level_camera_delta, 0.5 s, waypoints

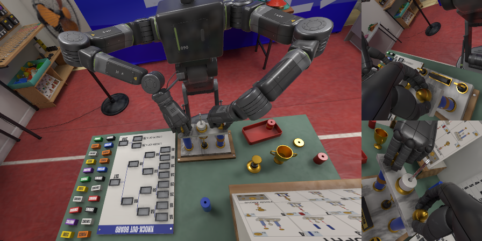R -94 576 383, 0 100 1, 58 1 -81, 20, tips 16 30 124, 23 64 125, 7 66 125, -10 40 61, -21 40 55. L 56 576 381, 0 100 -1, 82 -1 -57, 21, tips 14 -28 124, 23 -64 125, 6 -64 125, -9 -40 61, -21 -40 55. Base. Camera 1641, -15 80 59, 98 18 0

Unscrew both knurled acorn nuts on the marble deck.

R500499499500427499485t499517494i499491497m500491497r500501496l500501497 L500500500501427501485t504482494i499508498m500509497r500499496l500499497 B500500500
